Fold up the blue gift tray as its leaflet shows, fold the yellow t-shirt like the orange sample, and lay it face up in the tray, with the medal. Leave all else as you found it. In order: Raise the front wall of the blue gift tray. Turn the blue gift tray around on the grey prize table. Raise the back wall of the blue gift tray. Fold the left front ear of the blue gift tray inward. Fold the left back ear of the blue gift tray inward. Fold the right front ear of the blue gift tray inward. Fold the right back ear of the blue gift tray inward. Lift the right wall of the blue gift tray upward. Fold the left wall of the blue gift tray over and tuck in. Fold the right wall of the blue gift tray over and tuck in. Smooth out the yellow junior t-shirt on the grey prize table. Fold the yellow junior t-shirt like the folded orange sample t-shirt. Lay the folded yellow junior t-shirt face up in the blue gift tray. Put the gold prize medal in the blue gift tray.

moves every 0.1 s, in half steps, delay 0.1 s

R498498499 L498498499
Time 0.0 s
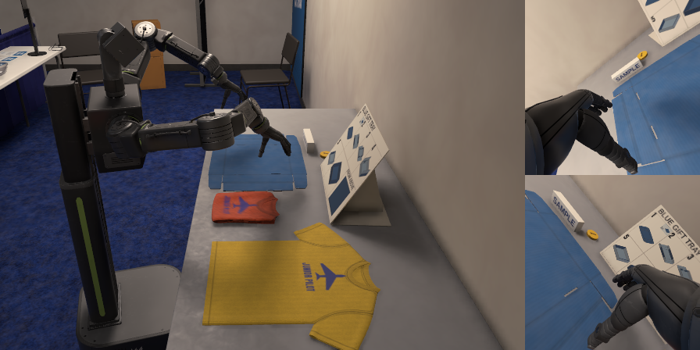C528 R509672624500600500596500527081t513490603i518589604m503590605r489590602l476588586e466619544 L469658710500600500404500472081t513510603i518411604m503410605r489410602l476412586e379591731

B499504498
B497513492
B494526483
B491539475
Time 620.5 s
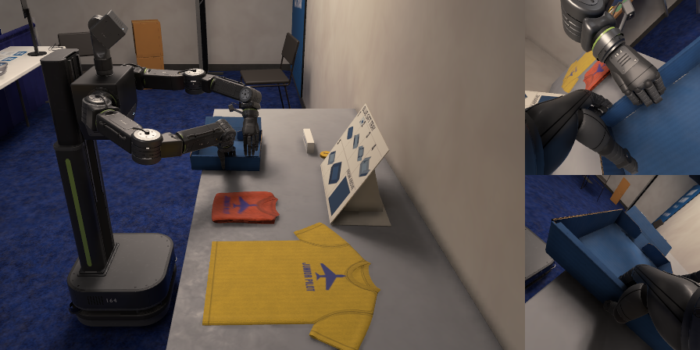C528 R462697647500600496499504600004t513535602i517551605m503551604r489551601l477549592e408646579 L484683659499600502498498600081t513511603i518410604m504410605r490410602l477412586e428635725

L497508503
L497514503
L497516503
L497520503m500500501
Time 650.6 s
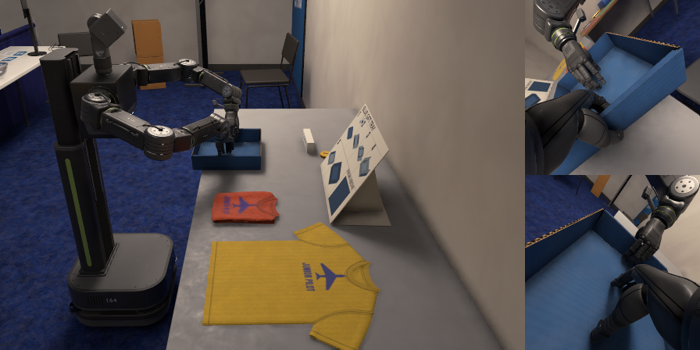C528 R458698674501600501515498599076t511496605i517580607m503587604r489585603l477584588e416648589 L462698718500600503499497600027t513472604i518433605m503432605r489434602l477434591e410640787

Rt501516502 L499498489t504467483i500514498m500508499r500503500
Ri500496500 Lt505463478i499517497m500509498r500504499
Lr500506499l500501500
Rt501514502 L500496490499502502500t506463477
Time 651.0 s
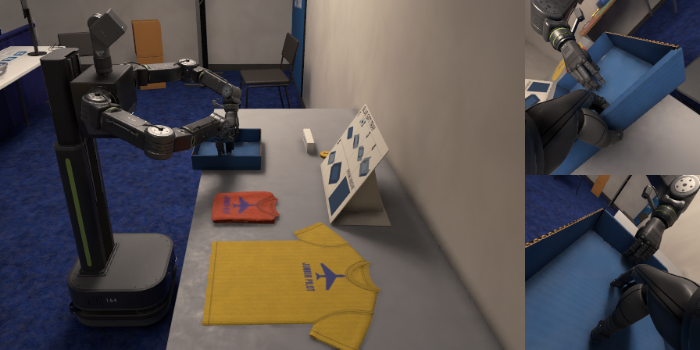C528 R459698675501600501515499599074t511496605i517579607m503587604r489585603l477584588e416648589 L462698718501600504500496600022t513470604i517436605m503435605r489436602l477434591e410640786

Rt501513502i500498500 L499496492496502502500
Rt501511501i500500499m500496501 L499496494494500501500
Rt501510501m500497501 L501496496494500501500i500514497
Rt501509501 L499496494
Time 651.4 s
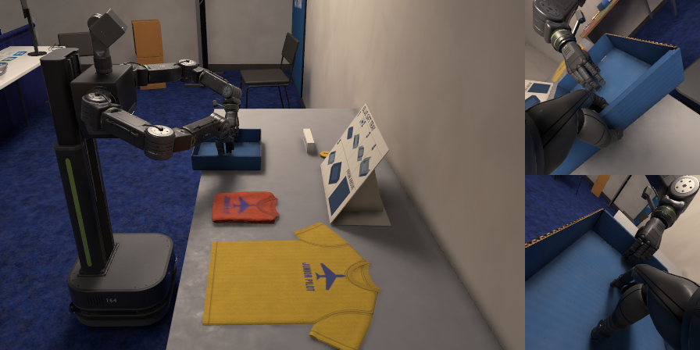C528 R459698674501600501515499599072t511497605i517578607m503585604r489585603l477584588e416648589 L462698717500600502500498600021t513469604i517436605m503435605r489436602l477435591e410640787

Rt502508501i501501499 L499494494497500500500r501505499
Rt502506501i501502499m501498501 L499494494494500501500
Rt501504501i501503499 L500494497490500500500
Rt501503501i500504499m500499501 L500496497490500500500
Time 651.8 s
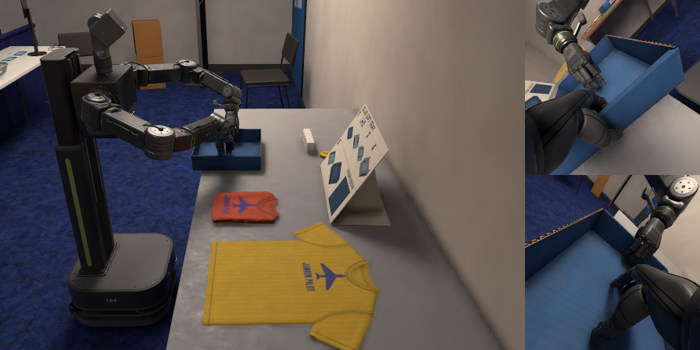C528 R459698674501600501515499599073t511496605i517578607m503585604r489585603l477584588e416648589 L462697717500600499501501600021t513469603i517436605m503435605r490436602l477435591e410641787

Rt501502501 L500496497487500500500
Rt501501500i500504499 L500496497487500500500
Rt501503501i500503499 L500496497487500500500
Rt501507501i500501499m500498501 L500494497487500500500
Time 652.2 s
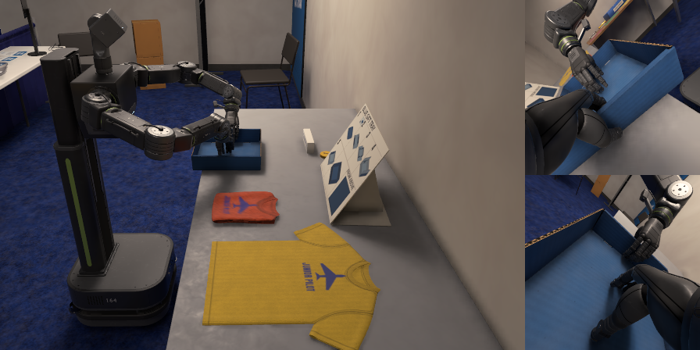C528 R459698674501600501515499599073t511497605i517579607m503585604r489585603l477584588e416648589 L462698718500600492501508600020t513467603i517435605m503435605r490436602l477435591e408644789

Rt501506501 L500494497487498500500
Rt501507501 L500496497487498500500
L500496497487500500500
Rt501506501 L501496498487500500500t505467479i500515497
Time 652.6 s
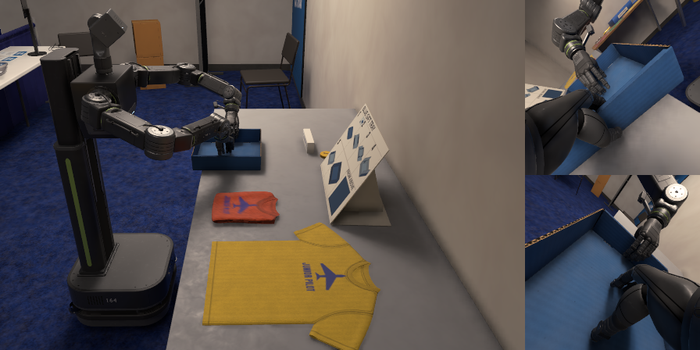C528 R459698674501600501515499599073t511496605i517579607m503585604r489585603l477584588e416648589 L462698718500599486500514599019t513467603i517435605m503435605r490436602l477435591e407645790

Rt501505501i501502499 L501494498487500500500
L500494497
Rt501504501i501503499m500499501
Rt501503501
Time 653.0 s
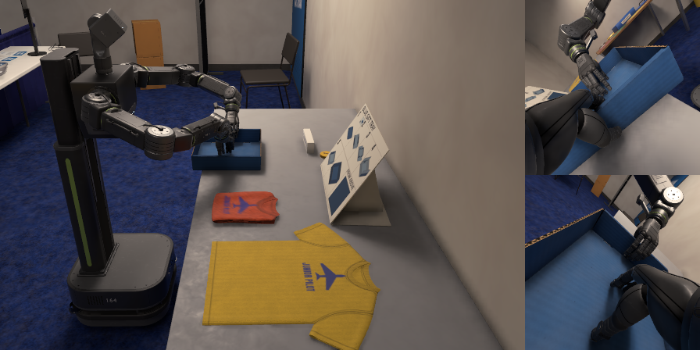C528 R459698674501600501515499599073t511496605i517579607m503585604r489585603l477584588e416648589 L462698718500598480501520598019t513466603i517435605m503435605r490435602l477435591e405647791

hold
Rt501504501
Rt501507501i500501499m500498501
Rt501509501i500500499m500497501
hold
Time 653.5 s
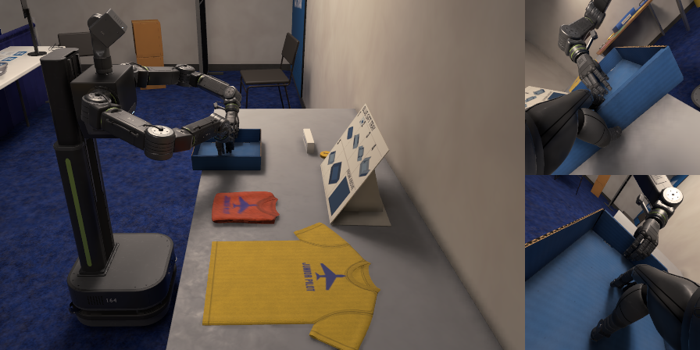C528 R459698674501600501515499599073t511497605i517579607m503585604r489585603l477584588e416648589 L462698718500598480501520598019t513466603i517435605m503435605r490435602l477435591e405647791

hold
Rt501507501i500501499m500498501 L500494497
Rt501505501i500502499 L500494497497500500500
Rt501504501 L500494500
Rt501503501i501503499m500499501 Li500516496m501508498r500506499
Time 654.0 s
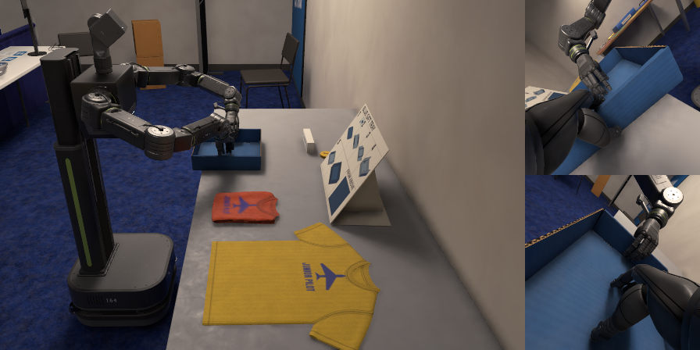C528 R459698674501600501515499599073t511496605i517579607m503585604r489585603l477584588e416648589 L462698718500598480501520598019t513466603i517435605m503434605r490435602l477435591e405647791

Rt501502501 L500494500
L499494502497498500500
Rt501505501i500502499m500498501 L500494503
Rt501508501i500500499m500497501
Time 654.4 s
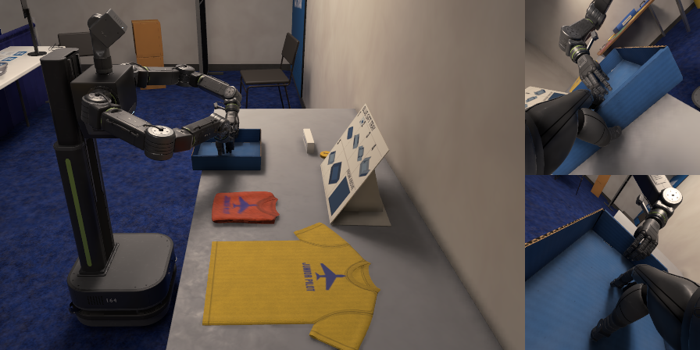C528 R459698674501600501515499599073t511497605i517579607m503586604r489585603l477584588e416648589 L462698719500598479500521598018t513465602i518435605m503434605r489434602l477435591e405648791

Rt501509501 L500494503i499517497m500509498l500502500
L500494503
Rt501508501 Lt506469480i499519496m500511498r500507499l500504500
Rt501507501i500501499m500497501
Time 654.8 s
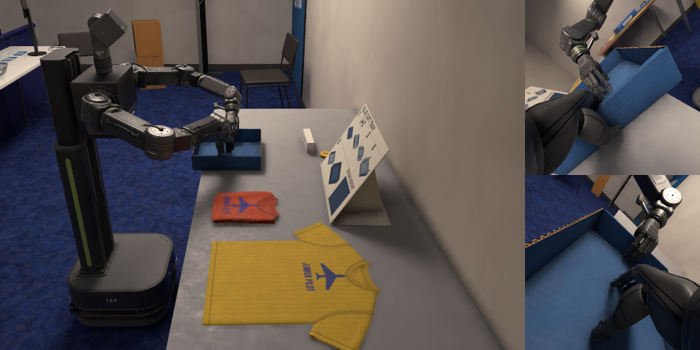C528 R459698674501600501515499599073t511497605i517579607m503586604r489585603l477584588e416648589 L462698719500598479501521598017t513464602i517435605m503434605r489434602l477435591e405648791

Rt501505501i500502499m500498501
Rt501504501
Rt501503501i500503499
Rt501502500
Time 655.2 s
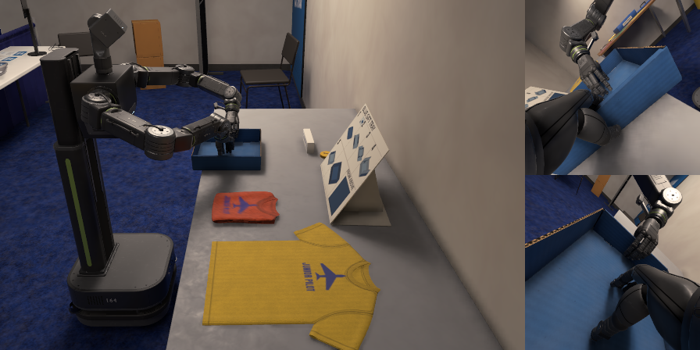C528 R459698674501600501515499599073t511497605i517579607m503586604r489585603l477584588e416648589 L462698719500598479501521598016t513464602i517435605m503435605r489435602l477436591e405648791

hold
Rt501504501i500502499
Rt501504501
Rt501502501i500503499m500499501
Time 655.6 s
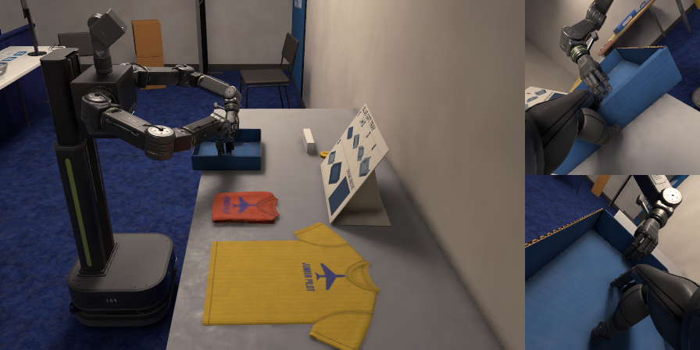C528 R459698674501600501515499599073t511497605i517579607m503586604r489585603l477584588e416648589 L462698719500598479501521598016t513464602i517435605m503435605r489435602l477436591e405648791

hold
Rt501503500m500498501
Rt501506501i500501499
Rt501509501i500500499m500497501
Rt501508501
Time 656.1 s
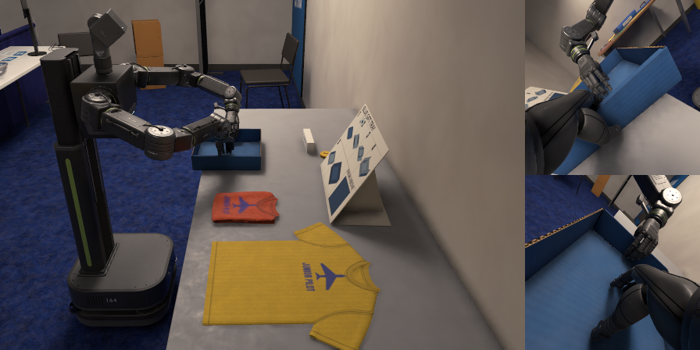C528 R459698674501600501515499599073t511497605i517579607m503586604r489585603l477584588e416648589 L462698719500598479501521598016t513463602i517436605m503435605r489435602l477436591e405648791

Rt501506501i500501499m500498501
Rt501505501
Rt501503501i501502499 Lt505470480m501510497r500507498l500503500
Rt501502501i501503499
Rm500499501
Rt501504500i500502499m500498501
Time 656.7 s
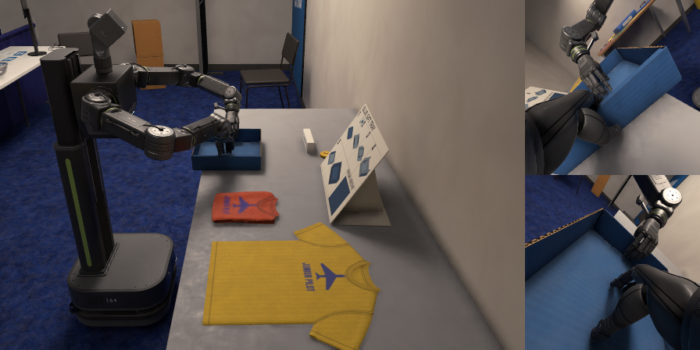C528 R459698674501600501515499599073t511497605i517579607m503586604r489585603l477584588e416648589 L462698719500598479501521598015t513463602i517436605m503436605r489436602l477436591e405648791

Rt501508501i500500499m500497501
Rt501509501
Rt501508501
Rt501506501i500501499m500498501
Rt501504501i500502499
Rt501502501i500503499
